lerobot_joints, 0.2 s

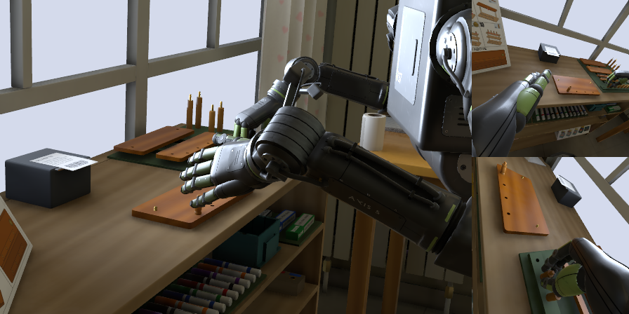R joints -30 45 29 125 66 -65 -18, 334 -367 38, 6 3 -100, 91 42 7, 6, tips 15 36 126, 24 58 126, 6 56 126, -10 41 66, -21 39 59. L joints -5 52 10 121 104 -70 20, 336 202 158, -34 -75 -57, -93 37 7, 30, tips 56 -104 75, 26 -144 96, 5 -154 102, -17 -144 97, -39 -121 88. Torso joints 384. Base. Camera 372 1247 469, 0 -97 -26, -100 -1 6
{"right_j1.pos": -29.7, "right_j2.pos": 45.5, "right_j3.pos": 29.2, "right_j4.pos": 125.1, "right_j5.pos": 66.0, "right_j6.pos": -65.2, "right_j7.pos": -18.4, "right_grip.pos": 6, "right_thumb_x.pos": 14.7, "right_thumb_y.pos": 36.0, "right_thumb_z.pos": 125.7, "right_index_x.pos": 24.1, "right_index_y.pos": 57.8, "right_index_z.pos": 126.1, "right_middle_x.pos": 5.9, "right_middle_y.pos": 56.1, "right_middle_z.pos": 126.4, "right_ring_x.pos": -9.7, "right_ring_y.pos": 40.5, "right_ring_z.pos": 66.0, "right_little_x.pos": -21.5, "right_little_y.pos": 39.4, "right_little_z.pos": 59.1, "left_j1.pos": -5.5, "left_j2.pos": 52.5, "left_j3.pos": 10.3, "left_j4.pos": 121.3, "left_j5.pos": 103.6, "left_j6.pos": -70.4, "left_j7.pos": 20.2, "left_grip.pos": 31, "left_thumb_x.pos": 55.6, "left_thumb_y.pos": -103.8, "left_thumb_z.pos": 74.5, "left_index_x.pos": 26.5, "left_index_y.pos": -143.8, "left_index_z.pos": 96.4, "left_middle_x.pos": 4.7, "left_middle_y.pos": -153.5, "left_middle_z.pos": 102.2, "left_ring_x.pos": -17.2, "left_ring_y.pos": -144.4, "left_ring_z.pos": 97.2, "left_little_x.pos": -39.3, "left_little_y.pos": -120.6, "left_little_z.pos": 88.2, "t1.pos": 384.2, "forward.pos": 0.0, "left.pos": 0.0, "turn_left.pos": 0.0}

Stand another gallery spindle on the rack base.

{"right_j1.pos": -29.7, "right_j2.pos": 45.4, "right_j3.pos": 29.1, "right_j4.pos": 125.0, "right_j5.pos": 66.0, "right_j6.pos": -65.2, "right_j7.pos": -18.4, "right_grip.pos": 0, "right_thumb_x.pos": 15.7, "right_thumb_y.pos": 47.4, "right_thumb_z.pos": 121.7, "right_index_x.pos": 23.1, "right_index_y.pos": 54.4, "right_index_z.pos": 124.6, "right_middle_x.pos": 5.9, "right_middle_y.pos": 54.0, "right_middle_z.pos": 124.3, "right_ring_x.pos": -9.7, "right_ring_y.pos": 40.5, "right_ring_z.pos": 63.0, "right_little_x.pos": -21.0, "right_little_y.pos": 39.4, "right_little_z.pos": 56.6, "left_j1.pos": -5.5, "left_j2.pos": 52.5, "left_j3.pos": 10.3, "left_j4.pos": 121.3, "left_j5.pos": 103.6, "left_j6.pos": -70.4, "left_j7.pos": 20.2, "left_grip.pos": 31, "left_thumb_x.pos": 55.7, "left_thumb_y.pos": -103.8, "left_thumb_z.pos": 75.0, "left_index_x.pos": 26.4, "left_index_y.pos": -142.8, "left_index_z.pos": 96.9, "left_middle_x.pos": 4.8, "left_middle_y.pos": -153.6, "left_middle_z.pos": 102.1, "left_ring_x.pos": -17.2, "left_ring_y.pos": -144.5, "left_ring_z.pos": 97.1, "left_little_x.pos": -39.9, "left_little_y.pos": -123.0, "left_little_z.pos": 85.0, "t1.pos": 384.2, "forward.pos": 0.0, "left.pos": 0.1, "turn_left.pos": 0.0}
